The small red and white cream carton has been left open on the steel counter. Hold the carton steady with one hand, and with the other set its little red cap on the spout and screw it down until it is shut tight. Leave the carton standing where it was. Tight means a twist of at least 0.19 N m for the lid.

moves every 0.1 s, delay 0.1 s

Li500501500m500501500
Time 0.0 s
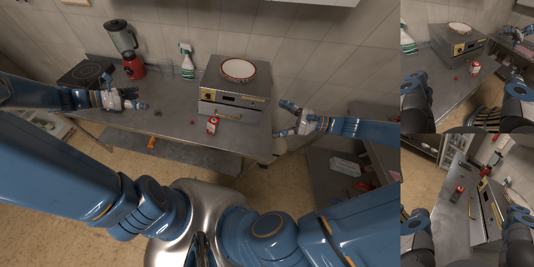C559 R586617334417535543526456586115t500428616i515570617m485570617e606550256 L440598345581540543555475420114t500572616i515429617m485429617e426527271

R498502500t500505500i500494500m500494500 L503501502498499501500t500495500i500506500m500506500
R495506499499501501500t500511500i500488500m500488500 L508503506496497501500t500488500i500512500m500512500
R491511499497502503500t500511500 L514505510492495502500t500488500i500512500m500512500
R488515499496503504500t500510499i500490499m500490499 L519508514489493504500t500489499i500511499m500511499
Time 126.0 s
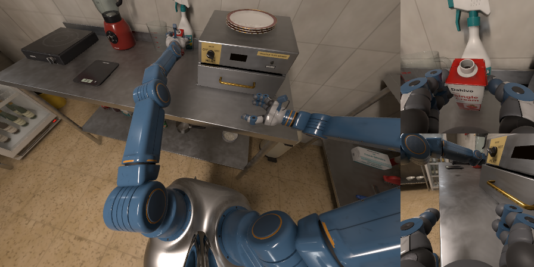C559 R553606339419521556557500582085t500445616i515553617m485553617e599541253 L470597467505507600600503494047t500536616i516465617m485468617e459587336

L500499498500500500500
hold
L500500498
L500500498500500500500
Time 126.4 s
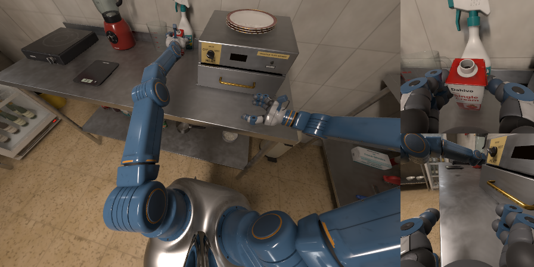C559 R553606339419521556557500582085t500445616i515553617m485553617e599541253 L470597467505508600600503494047t500536616i516465617m485468617e458586336

L500500498
hold
hold
hold
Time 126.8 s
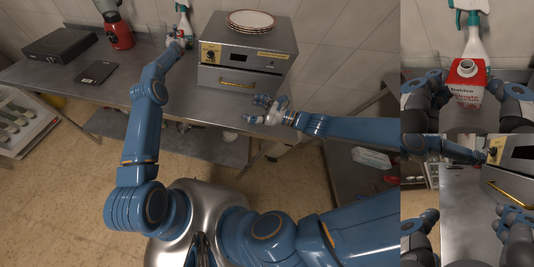C559 R553606339419521556557500582085t500445616i515553617m485553617e599541253 L470597466505508600600503494047t500536616i516465617m485468617e458584335

L500500498499500500500
L500500497
L500500496
L499500495
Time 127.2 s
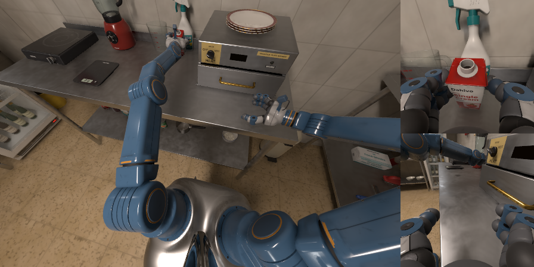C559 R553606339419521556557500582085t500445616i515553617m485553617e599541253 L470597465505509599600503494047t500536616i516466617m485468617e456582335

L499500494
L500500493
L500500493499500500500
L499500493
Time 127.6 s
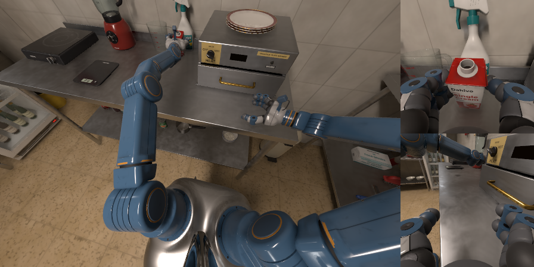C559 R553606339419521556557500582085t500445616i515553617m485553617e599541253 L470598463505509599600503494047t500536616i516466617m485468617e454579334

L499500492
L499499491499500500500
L500500491
L500500491
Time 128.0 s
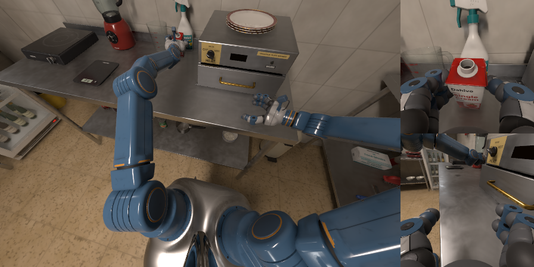C559 R553606339419521556557500582085t500445616i515553617m485553617e599541253 L469598459505511599600503494047t500536616i516466617m485468617e451574332

L500499491499500501500
L499499490
L499499490
L499499490
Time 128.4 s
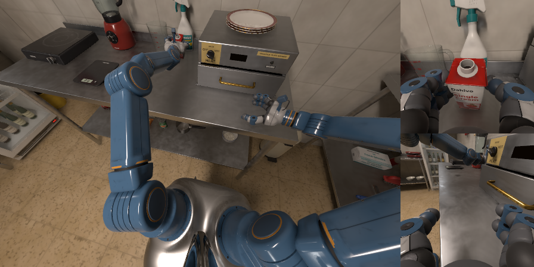C559 R553606339419521556557500582085t500445616i515553617m485553617e599541253 L469598455505512599600504494047t500536616i516466617m485468617e449569330

L499497489499500500500
L500496489
L500494490
L500494492
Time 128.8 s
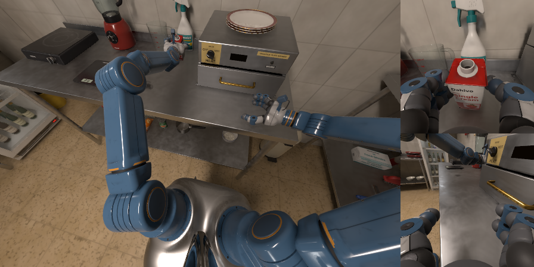C559 R553606339419521556557500582085t500445616i515553617m485553617e599541253 L469598451505513599600504494047t500536616i516466617m485468617e446564327

L499491493500500500500
L500490494
L500487500
L500487508501500499500
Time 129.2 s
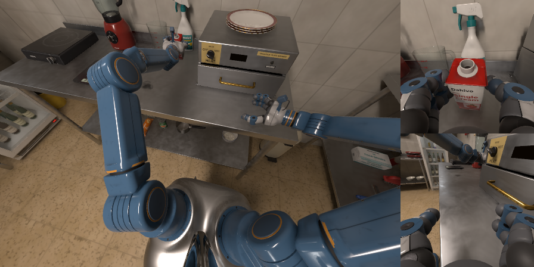C559 R553606339419521556557500582085t500445616i515553617m485553617e599541253 L469593449505513599600504494047t500536616i516466617m485468617e446560325

L501489518503500499500
L502493525505500500500
L502495527506500500500
L501497524506500500500
